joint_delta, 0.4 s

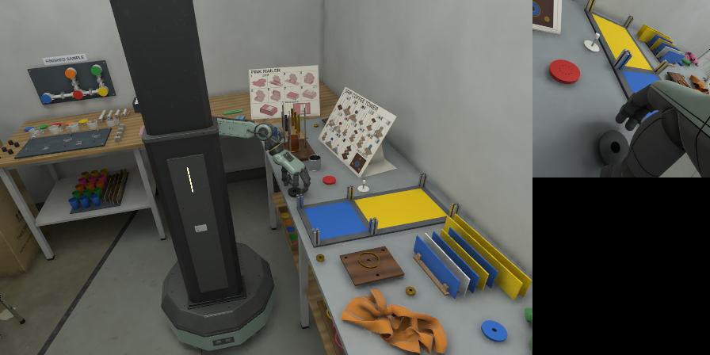R joints 110 -6 90 -20 -52 35, -109 -408 42, 0 0 -100, -73 -68 0, 68, tips 19 12 149, 31 99 150, 8 99 150, -13 49 80. Torso joints 798. Base. Camera -1309 -132 885, 83 -11 -54, -17 -98 -7

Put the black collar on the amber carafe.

R504504481495512501501t500500500i500500500m500500500r500500499 B500500500
